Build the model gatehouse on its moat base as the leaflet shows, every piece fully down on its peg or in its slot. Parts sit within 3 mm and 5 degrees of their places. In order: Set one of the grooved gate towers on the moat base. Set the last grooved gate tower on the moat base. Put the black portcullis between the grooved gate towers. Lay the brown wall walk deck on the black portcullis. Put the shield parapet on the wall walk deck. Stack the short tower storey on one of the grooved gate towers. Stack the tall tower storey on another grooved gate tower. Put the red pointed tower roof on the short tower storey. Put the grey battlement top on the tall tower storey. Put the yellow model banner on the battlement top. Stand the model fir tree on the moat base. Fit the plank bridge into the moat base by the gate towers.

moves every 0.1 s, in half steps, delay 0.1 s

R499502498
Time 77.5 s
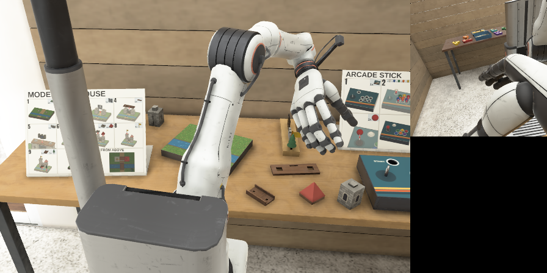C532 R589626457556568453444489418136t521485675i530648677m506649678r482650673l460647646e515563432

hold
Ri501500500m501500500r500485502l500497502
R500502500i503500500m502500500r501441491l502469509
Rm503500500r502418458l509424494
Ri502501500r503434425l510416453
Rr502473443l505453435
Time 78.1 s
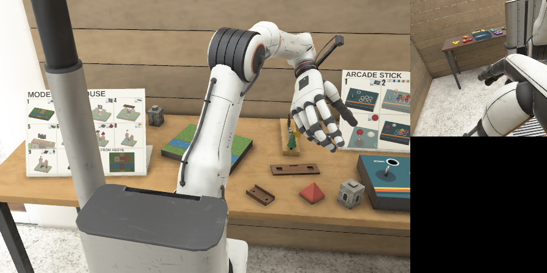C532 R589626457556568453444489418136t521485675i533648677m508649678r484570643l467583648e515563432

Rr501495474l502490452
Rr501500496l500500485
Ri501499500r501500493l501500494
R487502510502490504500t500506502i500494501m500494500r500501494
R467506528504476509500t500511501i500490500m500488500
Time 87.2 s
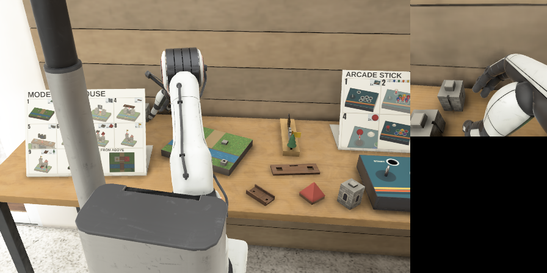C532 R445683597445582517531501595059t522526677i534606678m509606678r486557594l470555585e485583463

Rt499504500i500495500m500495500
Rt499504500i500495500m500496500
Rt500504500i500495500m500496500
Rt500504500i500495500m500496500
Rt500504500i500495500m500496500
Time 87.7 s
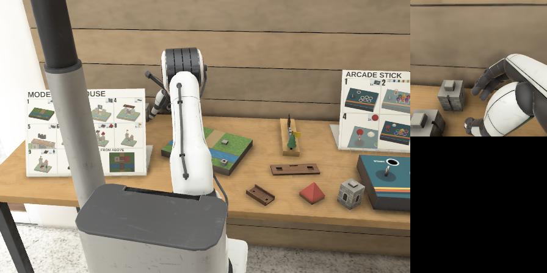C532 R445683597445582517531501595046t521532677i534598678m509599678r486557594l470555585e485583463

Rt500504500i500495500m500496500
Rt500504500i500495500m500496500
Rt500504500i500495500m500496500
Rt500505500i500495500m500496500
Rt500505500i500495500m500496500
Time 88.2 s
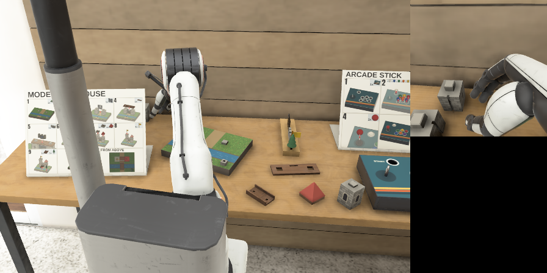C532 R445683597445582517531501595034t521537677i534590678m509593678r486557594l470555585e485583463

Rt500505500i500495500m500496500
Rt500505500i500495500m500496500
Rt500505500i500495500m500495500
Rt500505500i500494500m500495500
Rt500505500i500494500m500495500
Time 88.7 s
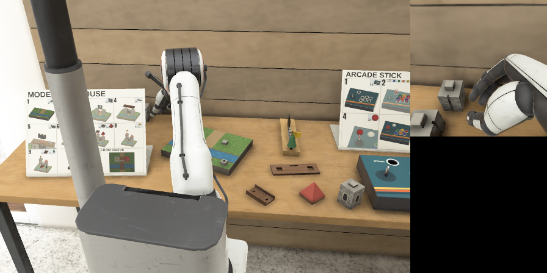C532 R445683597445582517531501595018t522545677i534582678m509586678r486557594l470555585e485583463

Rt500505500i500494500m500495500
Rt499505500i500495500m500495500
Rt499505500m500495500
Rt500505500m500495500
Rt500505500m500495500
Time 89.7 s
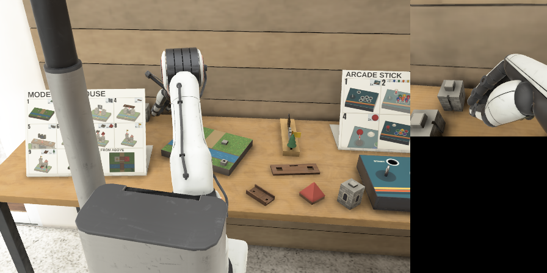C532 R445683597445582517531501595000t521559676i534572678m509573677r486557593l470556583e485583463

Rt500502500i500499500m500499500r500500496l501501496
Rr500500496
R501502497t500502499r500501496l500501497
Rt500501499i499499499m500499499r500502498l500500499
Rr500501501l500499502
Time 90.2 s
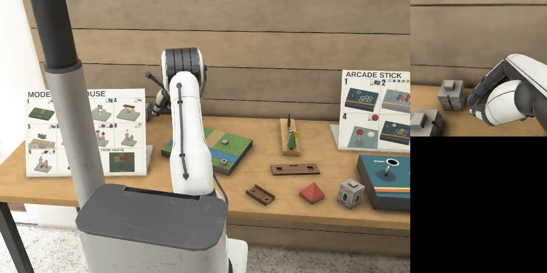C532 R445683596445582517531501595000t521559677i534573678m509573678r486557585l470558577e485582463

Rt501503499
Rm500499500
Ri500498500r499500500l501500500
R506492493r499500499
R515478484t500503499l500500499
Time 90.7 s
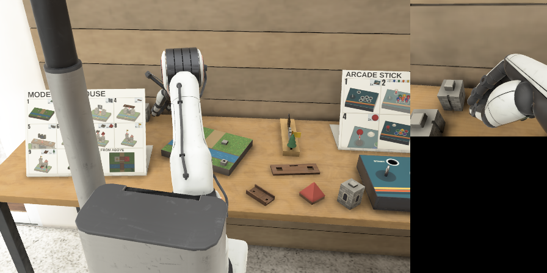C532 R445683596445582517531501595000t521559676i534573678m509573678r486558587l470557579e485582463

R518466481502502499500t500499500i500502500m500502500
R511460486499506498500t500484501i502515502m500514501r500500503l500500502
R505460491499506498500t501476501i501531501m501530501l500500504
R504458494499506498500t500466500i500533501m500533500r500500503
R504456494499508498500i498518498m500524499r500500503l501500502
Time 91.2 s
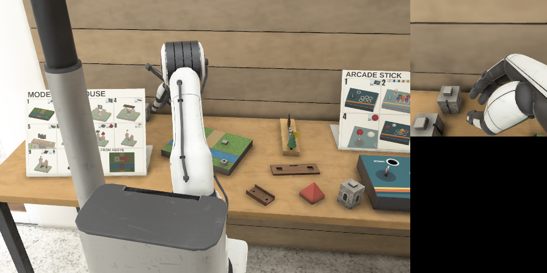C532 R448672593447582520535501594047t522533677i535602680m510602679r486558590l469557582e486576456

R500450496499510498500i499511498r500500503l501500502
R498448496499510498500r500500503
R499446498499510498500r500499502l500499502
R498438496499514498500
R498420496499518498500l501499501
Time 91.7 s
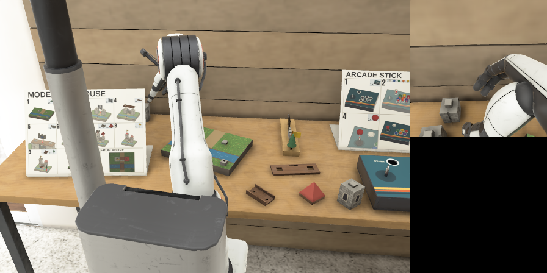C532 R448659593449583524544501590072t521520677i534613678m509613678r486557593l469556584e485571451

R500416496497520497500
R503424492496526495500
R508442488497534495500
R511468486497536495500
R515490484496536495500
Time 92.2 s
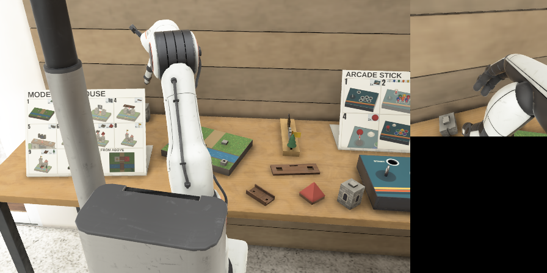C532 R450640592459585534565501576072t521520677i534613678m509613678r486557594l470555585e482566444

R517508484497536497500
R517518484497536497500
R518526483496536495500
R517530484494536496500
R518534483494538496500
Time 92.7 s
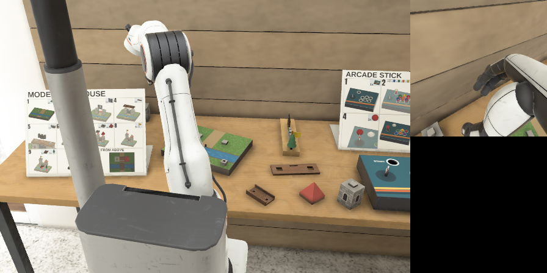C532 R456642588475587543586500550072t521520677i534613678m509613678r486557594l470555585e478567443

R518536483495538498500
R518538483495536498500
R518536483493536499500
R518538483493536499500
R518538483493536499500
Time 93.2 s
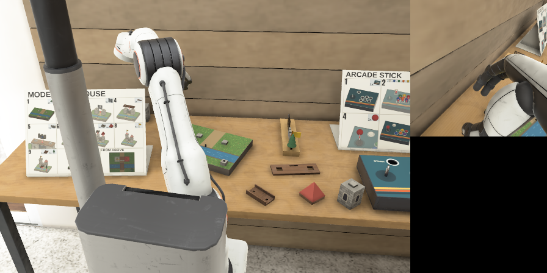C532 R462650584491589545598501518072t521520677i534613678m509613678r486557594l470555585e472572449

R519540485493536499500
R516534486493532499500
R508524490496518500500
R502510495
hold
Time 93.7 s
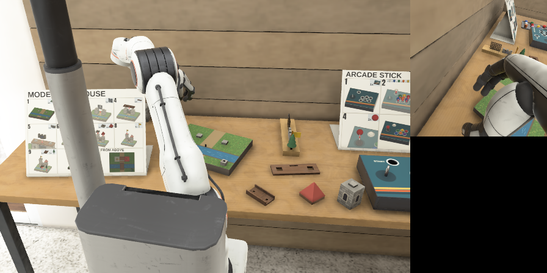C532 R467657581503590543600500493072t521520677i534613678m509613678r486557594l470555585e468580457

R501504497
B500502500
B500510500
B501523500
B502537500
B503548500
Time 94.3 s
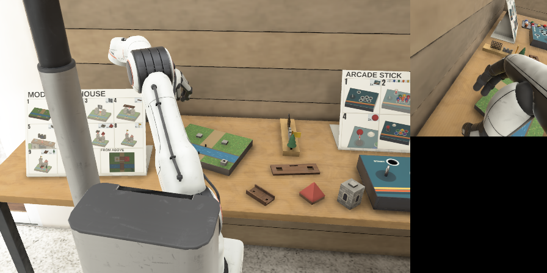C532 R462657582503590542600500493072t521520677i534613678m509613678r486557594l470555585e464580458

B503556500
B503558501
B503557501
B503553500
B502546500
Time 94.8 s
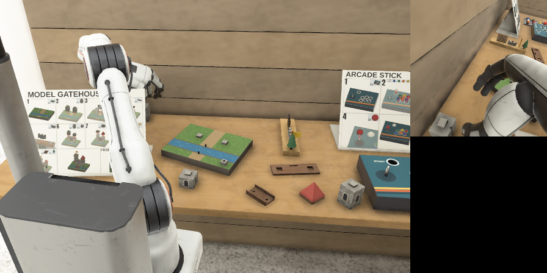C532 R433658590503591542600500493072t521520677i534613678m509613678r486557594l470555585e435581466

B501535500
B501521500
B501508500
hold
hold
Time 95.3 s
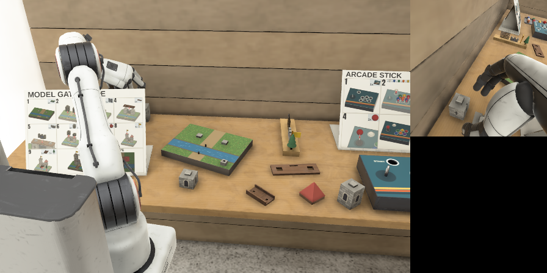C532 R418658594503591542600500493072t521520677i534613678m509613678r486557594l470555585e420581471

hold
R520518495
R539536493
R548544494498502501500
R545538493
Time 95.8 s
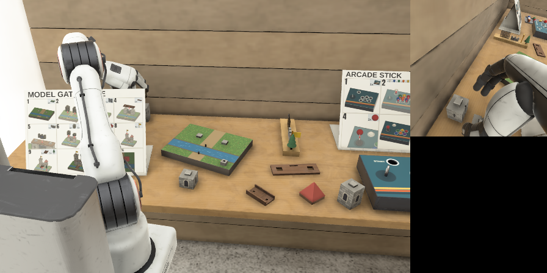C532 R422661594503591542600500493072t521520677i534613678m509613678r486557594l470555585e422580470

R528524494
R510508498
hold
hold
R503522516
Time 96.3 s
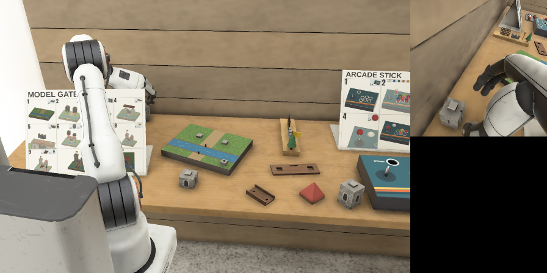C532 R428667593503591542600500492072t521520677i534613678m509613678r486557594l470555585e424579471

R504544533
R505556540
R504550538
R505546535
R505538531
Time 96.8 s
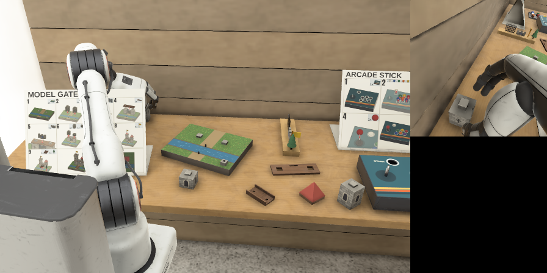C532 R429676601503591541600500492072t521520677i534613678m509613678r486557594l470555585e423589479

R504530523
R503522516
R502512508
hold
hold
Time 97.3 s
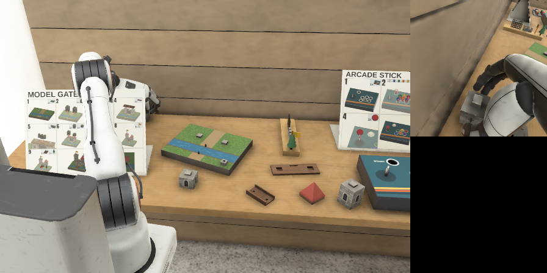C532 R429684607503591541600500492072t521520677i534613678m509613678r486557594l470555585e422597484

R501500497500500500500t500503500i500498500m500497500
Rt500505500i500495500m500495500
Rt500505500
Rt500504500i500496500m500495500
Rt500504500i500496500m500495500
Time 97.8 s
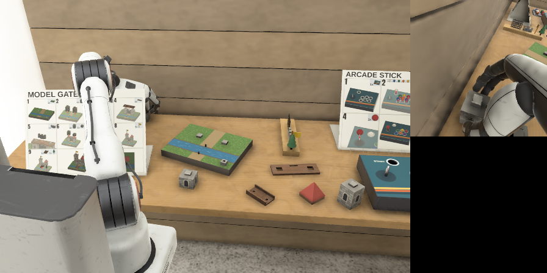C532 R429684607503591541600500492062t522525677i534608678m509608678r486557594l470555585e422597484

Rt500504500i500496500m500495500
Rt500504500i500496500m500495500
Rt500504500i500496500m500495500
Rt500504500i500496500m500495500
Rt500504500i500496500m499500500
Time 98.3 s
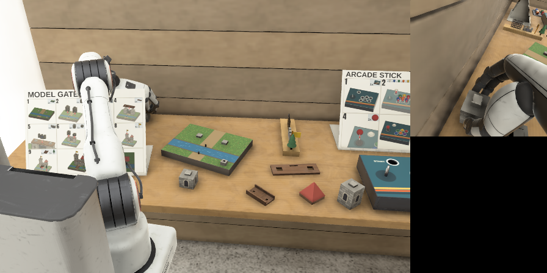C532 R429684607503591541600500492050t522530677i534602678m509601678r486557594l470555585e422597484

Rt500499500i500496500
Rt500501499i500501500m500499499
Rt500508499i499498500m500495499r500501498l500500498
Rt501515497i499495499m500492498r500500496l501500496
Rt501518497i499492499m500491498r500500496
Rr500500496l501501496
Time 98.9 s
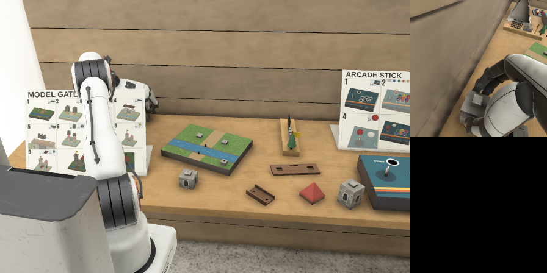C532 R429684607503591541600500492046t522532676i533600678m509599678r486557592l470555583e422597484

Rt501517496i499492498m500491497r500500496l501501496
Rr500501496
Rr500501496l500501497
R501496497m499491498r500501496l500501497
R501482497
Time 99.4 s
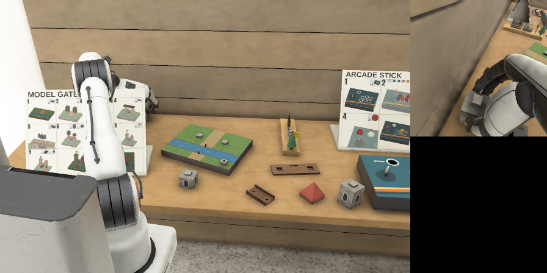C532 R429684607503591541600500492045t522533676i533599678m509599677r486558584l470557576e422596484

R500464500r499501497l500501497
R502444499498496501500
R508428494496492500500r500502498l500501498
R529420478489484501500
R552422461485474500500r500502499l500501499
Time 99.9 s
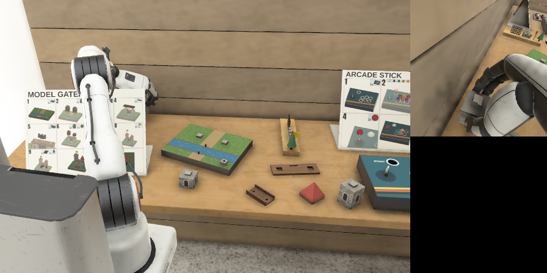C532 R430671606501592539600500497045t522533676i533599678m509599678r486559580l469559573e425589479

R572430450484470499500
R575440444484470499500
R578444440488470497500
R577442438492472497500
R576444439495472498500
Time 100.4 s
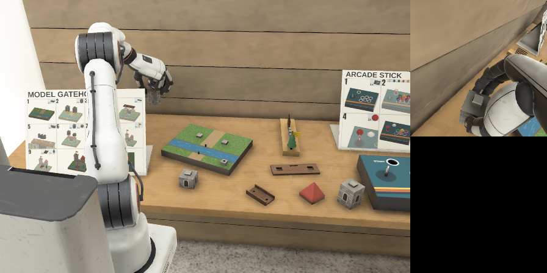C532 R447655593494596527598500522045t522533676i533599678m508599678r486561580l469559572e435571464

R579444437497470499500
R579446437500470500500
R576446439500472500500
R579444437499472498500
R574448440500472500500
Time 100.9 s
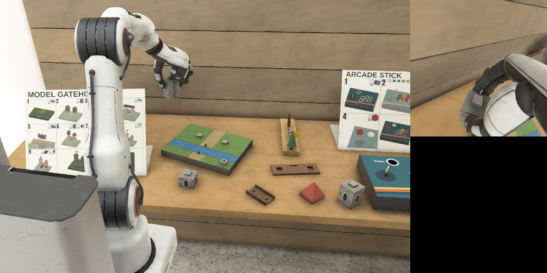C532 R467640577487597522587500549045t522533676i533599678m508599678r486561580l469559572e445558441

R562460452500478500500
R547470463500482500500
R539476469499484498500
R539478469500486500500
R535494471501486502500
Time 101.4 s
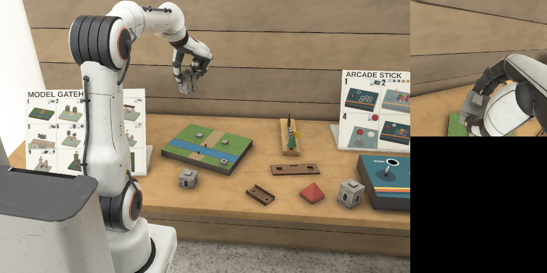C532 R484629564483597519574500567045t522533676i533599678m508599678r486561580l469559572e448554426

R532512474502484505500
R530520475505484506500
R529524478507484506500
R521558484505484506500
R512594492506484508500
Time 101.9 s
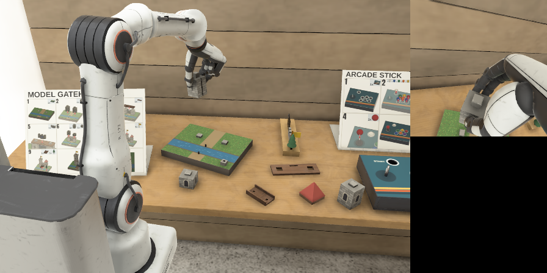C532 R491631558476595520564500577045t522533676i533599678m508599678r486561580l469559572e449554423

R507614497506484508500
R505614498506484508500
R502608499506486508500
R502598499505488506500
R501578497502492505500
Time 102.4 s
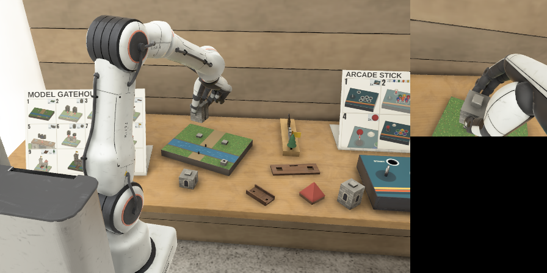C532 R493661557465592520550501586045t522533676i533599678m508599678r486561580l469559572e458557435

R501556497
R497530499503500501500
hold
hold
hold
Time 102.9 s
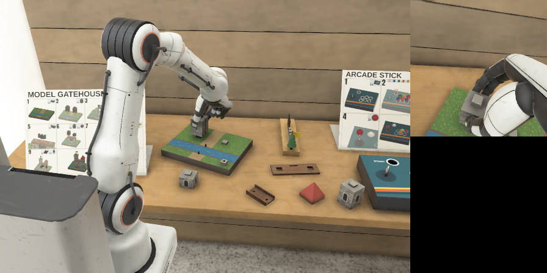C532 R493671557463591520548500588045t522533676i533599678m508599678r486561580l469559572e461559438

hold
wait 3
R498502501t500517497i500493499m500490497r499501499
hold
hold
R501500497
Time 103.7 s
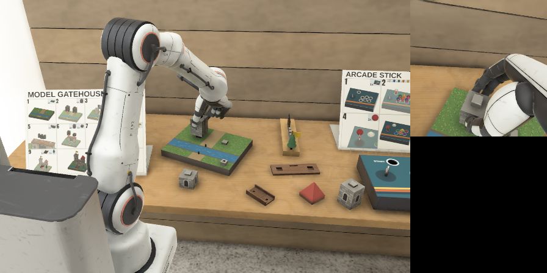C532 R492671558463591520548500588045t521533677i534599678m509599678r485561579l469560572e460559438

R499504498
R497510499499500498500
R497512499498500496500
R499510498
R499508498
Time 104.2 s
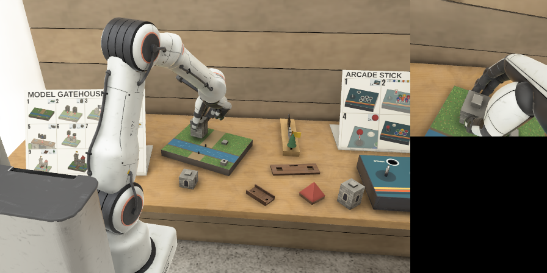C532 R492673557465592519548500588045t521533677i534599678m509599678r485561579l469560572e460559439

R502510499
R502510499
R501510497
R499508498
R499508498
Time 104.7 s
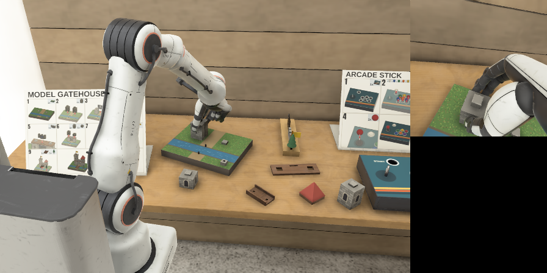C532 R492675557465592519548500588045t521533677i534599678m509599678r485561579l469560572e461559440

R500506500
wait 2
R499506498t501513498i499495499m500492498
Rt500504499i500498499m500497499
Rt500499500i500501500m500501500
Rt500499500i500501500m500501500
Rt500499500i500502500m500502500
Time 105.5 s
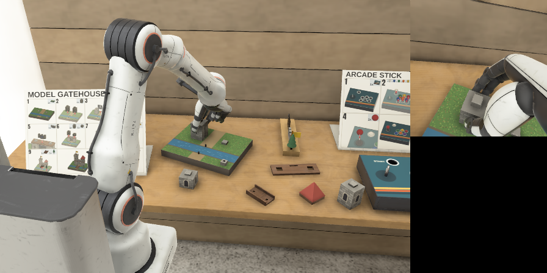C532 R492676557465592519548500588048t521531677i534600678m509600678r485561579l469560572e461560440

Rt500498500i500502500m500502500
Rt500494500i500506500m500506500r500499502l500499502
Rt500495500m500506500
Rt500497500r500497508l501497507
Rr500498505l501499504
